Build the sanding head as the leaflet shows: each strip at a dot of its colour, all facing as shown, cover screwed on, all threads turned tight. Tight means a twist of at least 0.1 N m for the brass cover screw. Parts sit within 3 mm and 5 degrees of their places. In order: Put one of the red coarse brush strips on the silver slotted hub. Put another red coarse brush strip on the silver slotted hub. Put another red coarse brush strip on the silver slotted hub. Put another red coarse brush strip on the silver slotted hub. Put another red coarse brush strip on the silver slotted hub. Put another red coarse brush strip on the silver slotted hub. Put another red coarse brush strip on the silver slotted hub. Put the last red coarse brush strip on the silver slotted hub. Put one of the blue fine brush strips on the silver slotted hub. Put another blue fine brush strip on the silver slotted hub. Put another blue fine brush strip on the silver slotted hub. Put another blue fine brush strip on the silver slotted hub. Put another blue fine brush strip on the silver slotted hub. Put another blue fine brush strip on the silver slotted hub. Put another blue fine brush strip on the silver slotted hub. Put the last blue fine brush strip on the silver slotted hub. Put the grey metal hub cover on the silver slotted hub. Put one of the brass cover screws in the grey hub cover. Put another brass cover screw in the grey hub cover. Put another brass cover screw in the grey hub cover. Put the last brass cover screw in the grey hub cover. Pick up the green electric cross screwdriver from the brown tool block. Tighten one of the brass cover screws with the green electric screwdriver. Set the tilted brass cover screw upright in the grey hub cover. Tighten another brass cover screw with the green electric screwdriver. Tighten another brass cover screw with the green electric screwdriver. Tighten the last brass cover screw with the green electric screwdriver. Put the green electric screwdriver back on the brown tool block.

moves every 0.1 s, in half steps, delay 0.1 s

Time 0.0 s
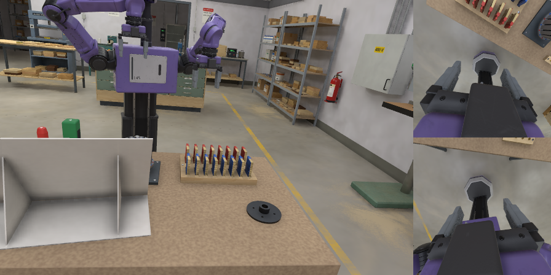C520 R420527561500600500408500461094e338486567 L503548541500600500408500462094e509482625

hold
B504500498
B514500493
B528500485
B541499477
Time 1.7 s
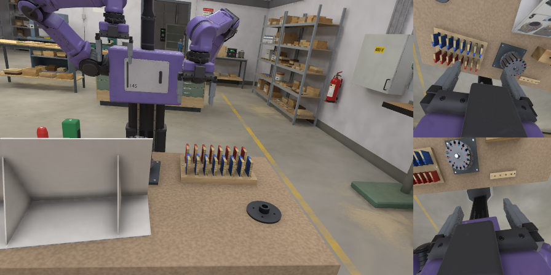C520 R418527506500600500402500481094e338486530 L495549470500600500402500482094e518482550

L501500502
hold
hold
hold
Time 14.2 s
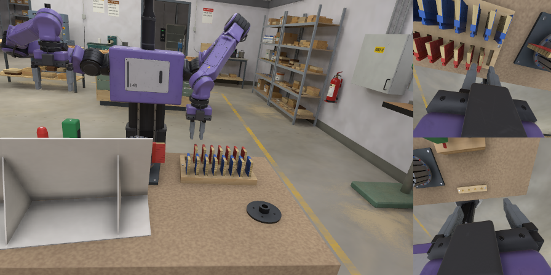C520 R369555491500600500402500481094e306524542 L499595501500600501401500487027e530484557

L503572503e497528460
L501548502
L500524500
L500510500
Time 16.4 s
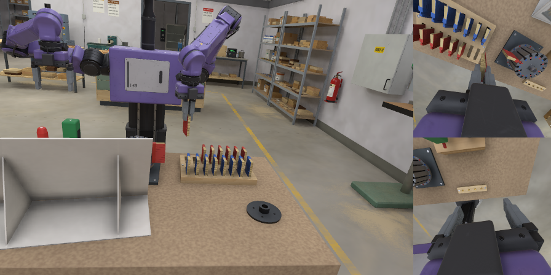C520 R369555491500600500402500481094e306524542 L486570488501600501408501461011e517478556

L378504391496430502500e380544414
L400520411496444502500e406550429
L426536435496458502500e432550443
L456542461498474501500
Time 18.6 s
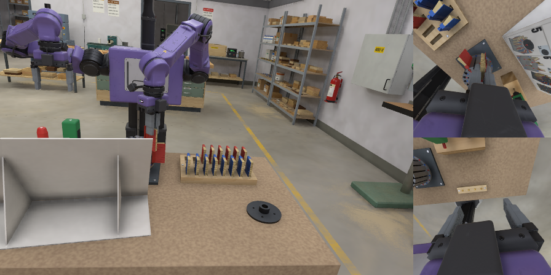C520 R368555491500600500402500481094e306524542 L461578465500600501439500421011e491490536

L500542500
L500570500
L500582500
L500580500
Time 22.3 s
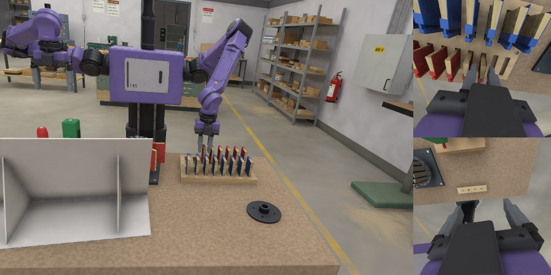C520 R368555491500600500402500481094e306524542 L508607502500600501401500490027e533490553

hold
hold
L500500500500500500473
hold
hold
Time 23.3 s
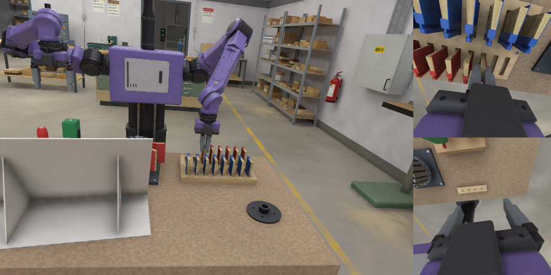C520 R368555491500600500402500481094e306524542 L508605502500600501401500490011e533489554

L485346491e500456577
L465338476e482458557
L435360453502500499500e454464510
L398394426e427476461
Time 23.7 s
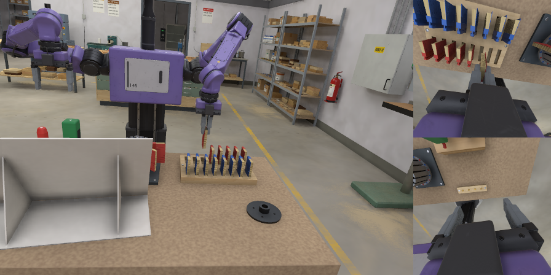C520 R369555491500600500402500481094e306524542 L506583501500600500401500489011e533482566

L368434404502498499500e406490420
L350468393500498500500e394508397
L343488387e387524391
L341498388e383542393
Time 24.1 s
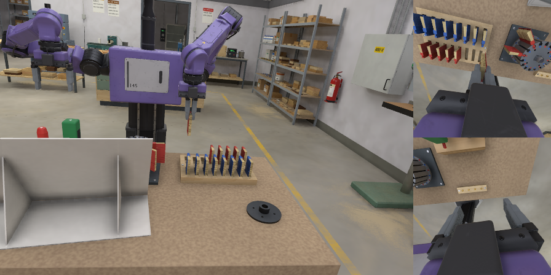C520 R368555491500600500402500481094e306524542 L488569487501600501401501488011e519479556

L343502391496498502500e379556399
L349504395e382568409
L366512407
L392528426
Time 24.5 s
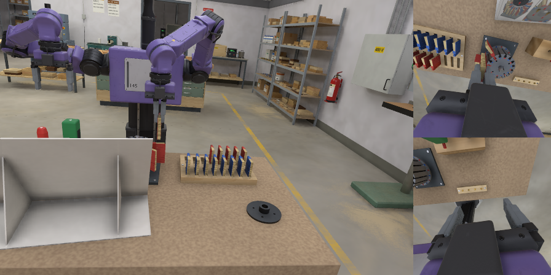C520 R368555491500600500402500481094e306524542 L462568468501600501401501487011e499487538

L427540450
L459542473
L483532488
hold
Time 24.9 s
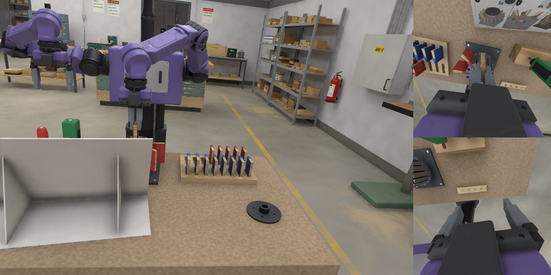C520 R368555491500600500402500481094e306524542 L448573458501600501401501487011e487498530

hold
hold
hold
L501502502500498500500
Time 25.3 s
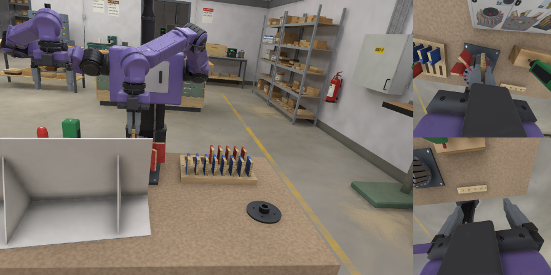C520 R368555491500600500402500481094e306524542 L447576458500600500401500487011e486499529

L503504501
L503510501
L503514501
L500514500
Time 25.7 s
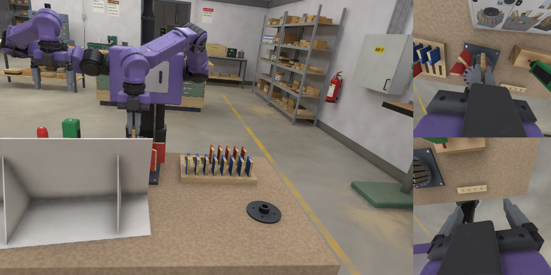C520 R368555491500600500402500481094e306524542 L447576458500600500401500487011e486499529

hold
hold
hold
hold
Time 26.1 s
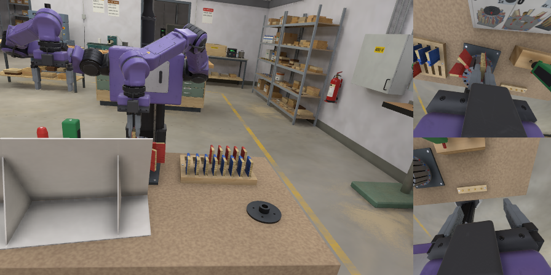C520 R368555491500600500402500481094e306524542 L447578458500600500401500487011e486500528

hold
L500520500
L500544500
L500570500500500500500
L500582500
L500580500
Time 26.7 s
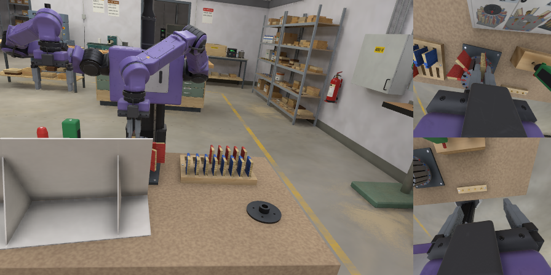C520 R368555491500600500402500481094e306524542 L447584458500600500401500486011e486502527

L500568500
L500546500
L500528500
hold
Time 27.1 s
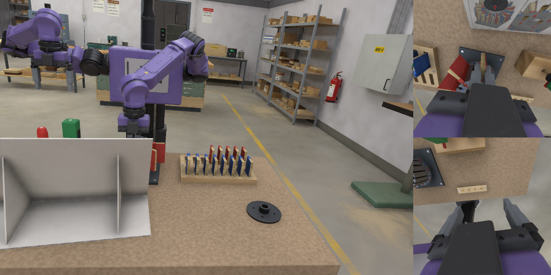C520 R368555491500600500402500481094e306524542 L447596458500600500401500487011e485507525

hold
hold
hold
L500500500500500500510
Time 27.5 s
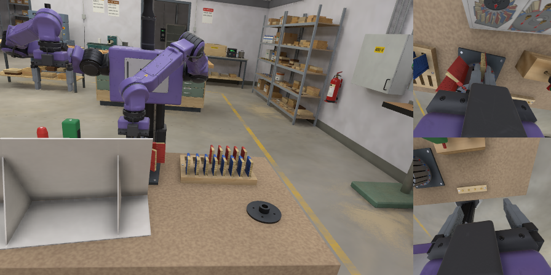C520 R368555491500600500402500481094e306524542 L447597458500600500401500487011e485508525

L500500500500500500504
hold
hold
L500486500
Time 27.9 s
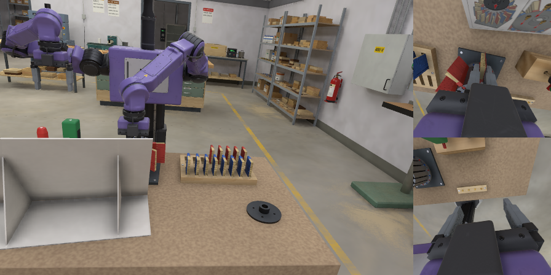C520 R368555491500600500402500481094e306524542 L447597458500600500401500487015e485508525

L500464500e511488504
L500440500e513476509
L503424501
L512430508
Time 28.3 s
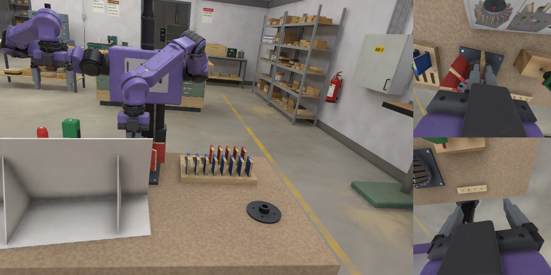C520 R368555491500600500402500481094e306524542 L447591458500600500401500487015e486506525

L531452519
L560476541
L597492563
L628496582503502501512
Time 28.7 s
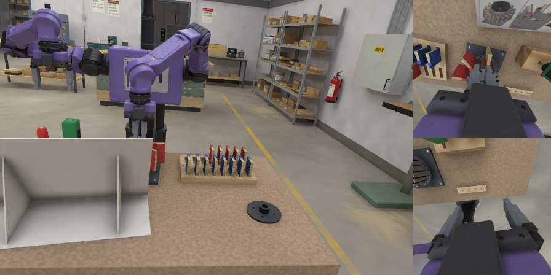C520 R368555491500600500402500481094e306524542 L453583462501600500401500487015e490499529

L647498596e614432571
L657498602e619442582
L657500604502502499500e618454589
L657500604502502499500
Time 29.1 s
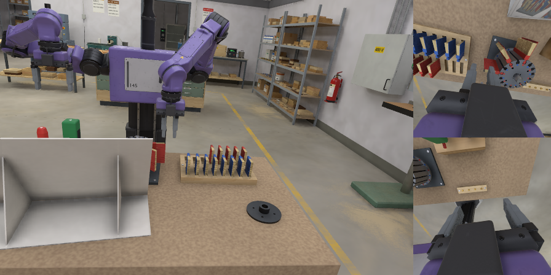C520 R369555491500600500402500481094e306524542 L477583477500600500401500487027e507487540

L657502604
L649510601502502499500
L637526594e588502587
L611552575
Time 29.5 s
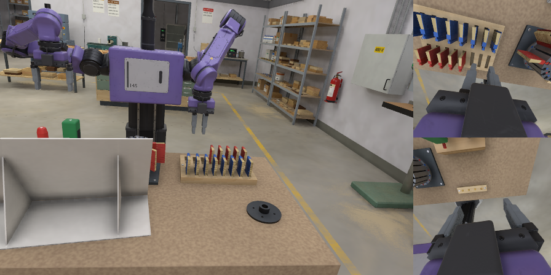C520 R368555491500600500402500481094e306524542 L503583494500600500401500489027e525481557

L580582554504502498500
L549600530
L525604515
L509586505
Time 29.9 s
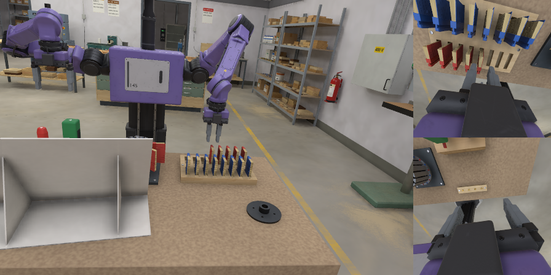C520 R369555491500600500402500481094e306524542 L516597503500600501401500490027e535485563

L502562504e501526464
L501538502e503518479
Le505510491
hold
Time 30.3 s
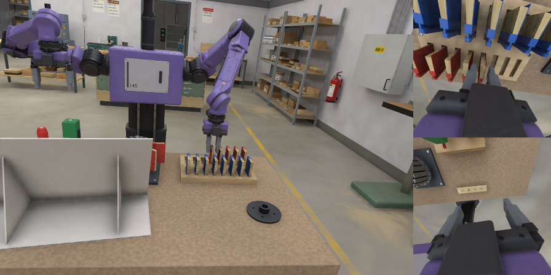C520 R368555491500600500402500481094e306524542 L516607503500600501401500490027e535489556

hold
hold
L500500500500500500473
hold
hold
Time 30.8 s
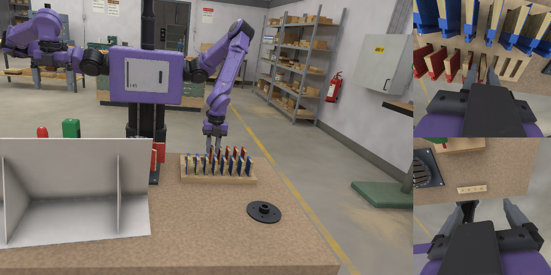C520 R368555491500600500402500481094e306524542 L516607503500600501401500490012e535490555

hold
L500486500
L500462500
L500420500
L497372499
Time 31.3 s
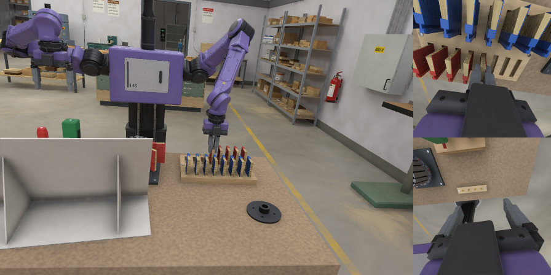C520 R368555491500600500402500481094e306524542 L516605503500600501401500490011e535489556

L483342492500504500500e493454582
L459336482500510500500e483458563
L422360463500520500500e467468519
L382398444501530502500e446478468
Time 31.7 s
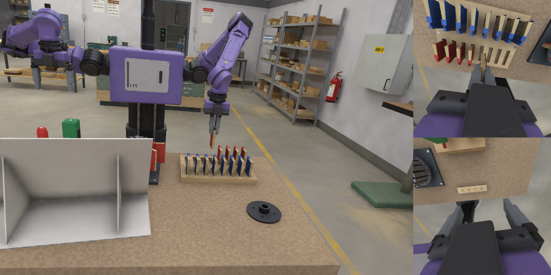C520 R369555491500600500402500481094e306524542 L514583502500600500400500492011e534482569

L350438427503538501500e429490427
L333470418501544502500e416504402
L323488416501546502500e407516393
L321498417499546503500e403528393
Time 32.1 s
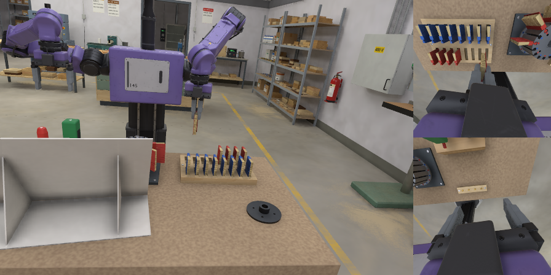C520 R368555491500600500402500481094e306524542 L493569491501600501401501511011e523479560

L320500417499546503500e395540396
L321502417497546503500e389552401
L324502418497544503500e384564410
L329504420497544503500e379574419
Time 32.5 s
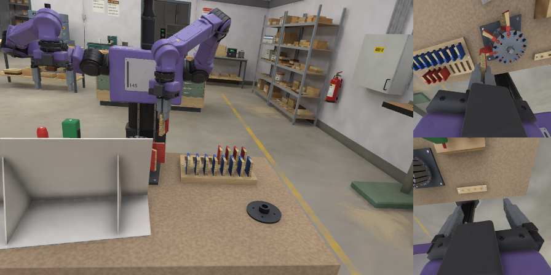C520 R369555491500600500402500481094e306524542 L464568477501600501407500536011e506484543

L348512431496538502500e388580432
L376528445496532502500
L415540464498522501500
L453542480
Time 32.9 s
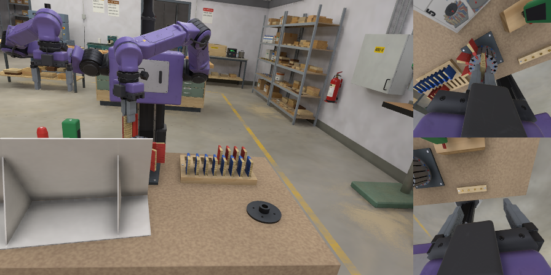C520 R368555491500600500402500481094e306524542 L439570465501600501417500556011e488497530

L481532491
L494520496
hold
hold
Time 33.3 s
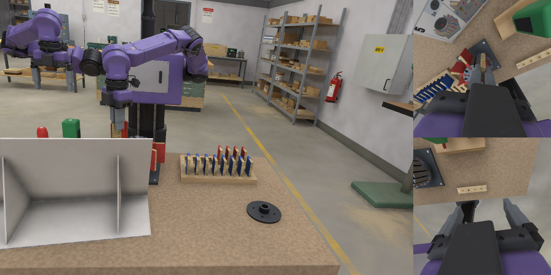C520 R368555491500600500402500481094e306524542 L433575462500600500420500561011e482503527

hold
hold
hold
L501502502
L501510502
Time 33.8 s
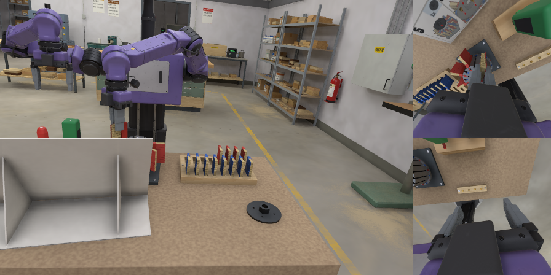C520 R368555491500600500402500481094e306524542 L433576462500600500420500561011e482503527

L500514500
L502514499
hold
hold
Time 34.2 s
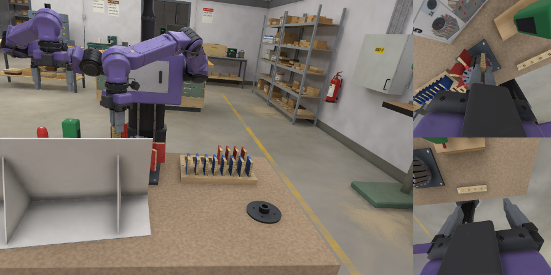C520 R368555491500600500402500481094e306524542 L433578462500600500420500561011e482504527

hold
L500520500
L500544500
L500570500
L500582500
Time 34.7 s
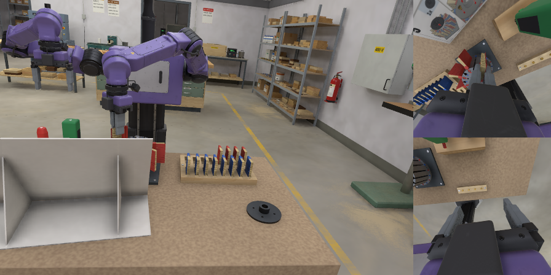C520 R368555491500600500402500481094e306524542 L433581462500600500420500560011e482505526

L500578500
L500568500
L500546500
L500528500
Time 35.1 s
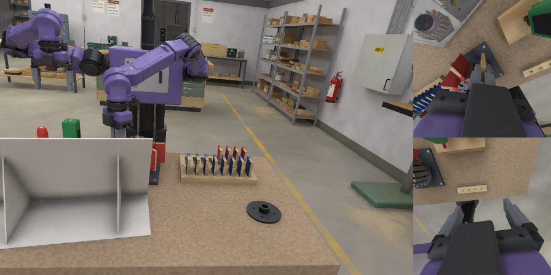C520 R368555491500600500402500481094e306524542 L433593462500600500420500560011e481510524

hold
hold
hold
hold
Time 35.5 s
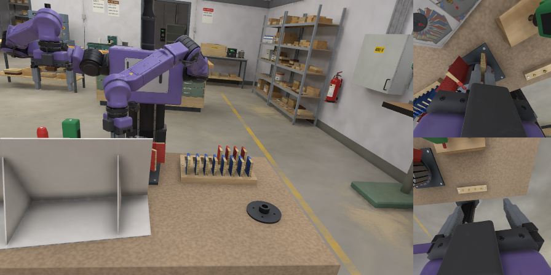C520 R368555491500600500402500481094e306524542 L433597462500600500420500561011e481511524

L500500500500500500510
L500500500500500500504
hold
hold
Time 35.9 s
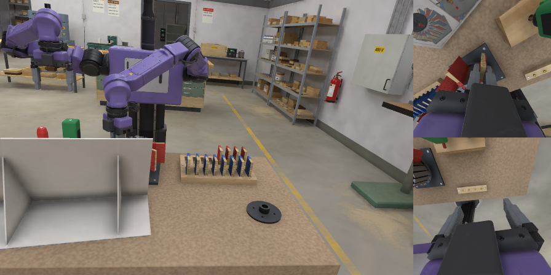C520 R368555491500600500402500481094e306524542 L433597462500600500420500561015e481511524

L500488500
L500464500
L500438500
L501422502e512466512
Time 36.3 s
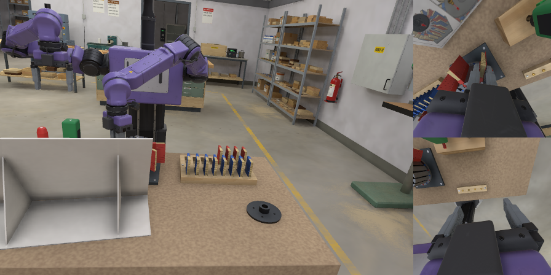C520 R368555491500600500402500481094e306524542 L433594462500600500420500561015e481511524

L514430507500496500500
L536452517500492500500
L571478531500484500500
L610490549500474500500
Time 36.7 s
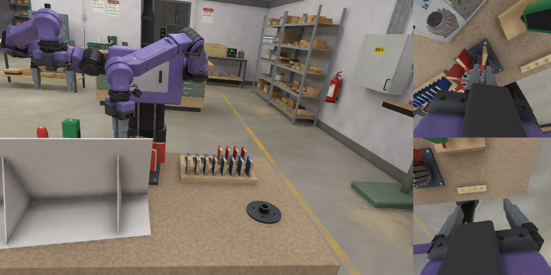C520 R368555491500600500402500481094e306524542 L436584464500600500419500558015e484504526

L644496564500466500512
L664498575503462501500e617428563
L673500580503460501500e619438573
L675500581503460501500e615448579
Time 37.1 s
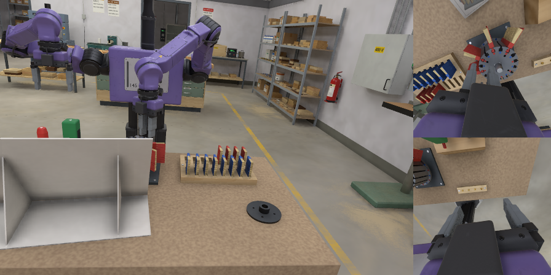C520 R368555491500600500402500481094e306524542 L459583474500600499409500542027e499491534

L675500581502458499500e608456587
L675500581502458499500
L675500581502458499500
L675502581502458499500
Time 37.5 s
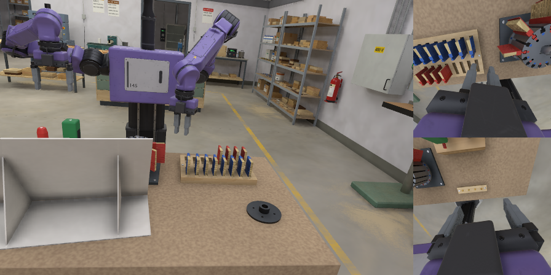C520 R368555491500600500402500481094e306524542 L488583487499600499402500520027e518483549

L669510577504460498500e578494594
L656522572504464498500e570506580
L626548559504470498500
L592580544502478499500
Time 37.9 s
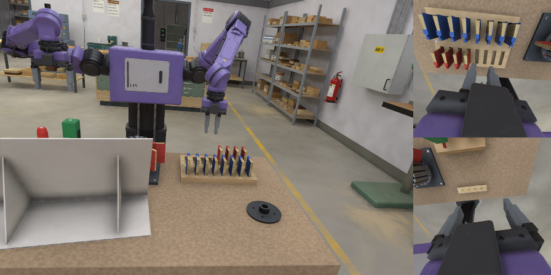C520 R369555491500600500402500481094e306524542 L515585499499600500400499498027e532482565

L558600526501486497500
L530604513
L513590505e505532449
L503566501
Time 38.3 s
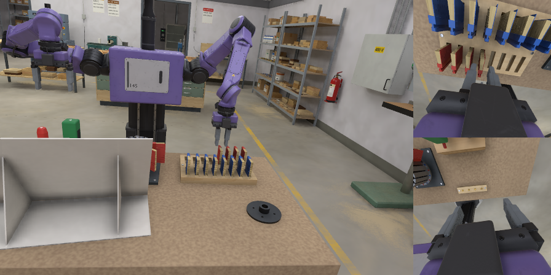C520 R369555491500600500402500481094e306524542 L525600504500600501401500490027e537486564

L500540500
L500518500
hold
hold
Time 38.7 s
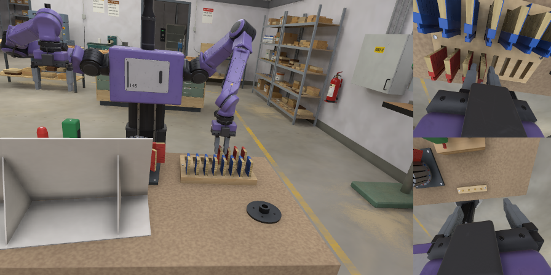C520 R369555491500600500402500481094e306524542 L525607504500600501401500490027e537490558

hold
L500500500500500500473
hold
hold
hold
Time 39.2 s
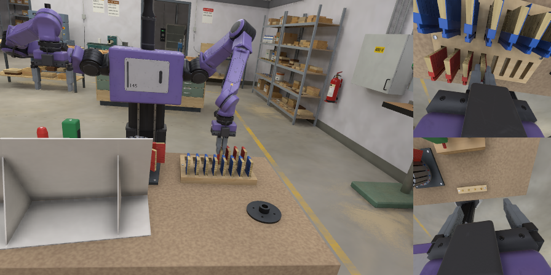C520 R368555491500600500402500481094e306524542 L525607504500600500401500490011e537490558

L500488500
L500464500
L500424500
L500378500e499460575
